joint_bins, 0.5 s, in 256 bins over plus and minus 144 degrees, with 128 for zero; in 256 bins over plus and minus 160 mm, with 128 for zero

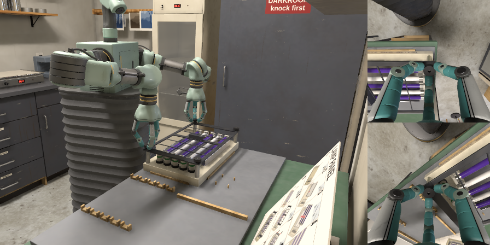R joints 107 70 -115 138 -124 99 -151, 321 -324 968, -2 -4 -100, 99 14 -3, 24, tips 0 -19 147, 18 10 147, -17 10 147. L joints 76 19 -76 111 -146 130 147, 420 36 969, -1 0 -100, -25 97 0, 24, tips 0 20 147, 17 -9 147, -17 -10 147. Torso joints 402. Base. Camera 675 -1228 1359, -23 93 -30, 97 24 2

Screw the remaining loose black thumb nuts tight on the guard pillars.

122 129 135 126 129 130 173 9 128 138 122 115 120 119 141 120 119 134 129 120 128 139 116 86 9 128 116 122 113 137 118 143 137 118 129 128 128 128
